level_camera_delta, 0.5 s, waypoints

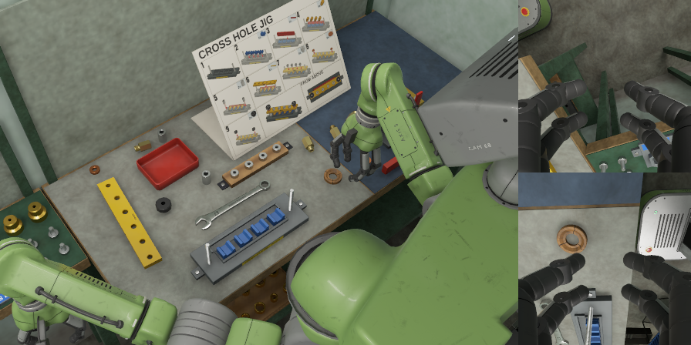R 225 1114 874, -14 98 -11, 61 0 -79, 36, tips 18 -26 146, 18 26 146, -18 25 146, -18 -25 146. L -366 1076 447, 0 100 0, -97 0 -25, 35, tips 18 26 147, 18 -25 146, -18 -26 146, -18 25 146. Base. Camera 1210, 1 79 61, 100 -1 0

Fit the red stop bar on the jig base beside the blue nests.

R613540564512500484499t500500500i500500500m500500500r500500500 L500500500500500500499t500500500i500499500m500500500r500500500 B500500500
